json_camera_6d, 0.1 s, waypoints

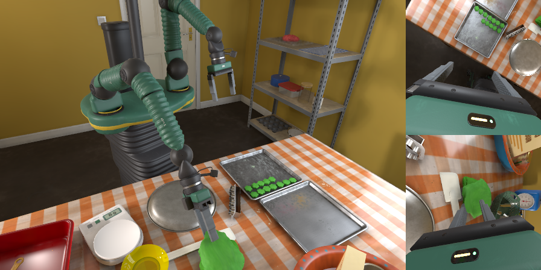R 23 309 761, 34 94 -5, 42 -20 -89, 36. L 98 -183 1137, 19 93 31, -73 35 -59, 110. Base. Camera 1484, 0 -86 -51
{"right": {"position": [0.023, 0.309, 0.761], "rotation": [0.842, -0.286, 0.458, 0.416, -0.196, -0.888], "gripper": 0.036}, "left": {"position": [0.098, -0.183, 1.137], "rotation": [0.657, 0.109, -0.746, -0.728, 0.346, -0.591], "gripper": 0.110}, "base": [0.000, 0.000, 0.000]}

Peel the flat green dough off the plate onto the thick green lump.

{"right": {"position": [0.022, 0.304, 0.761], "rotation": [0.841, -0.288, 0.458, 0.415, -0.202, -0.887], "gripper": 0.076}, "left": {"position": [0.098, -0.183, 1.137], "rotation": [0.657, 0.108, -0.746, -0.728, 0.346, -0.591], "gripper": 0.110}, "base": [0.000, 0.000, 0.000]}
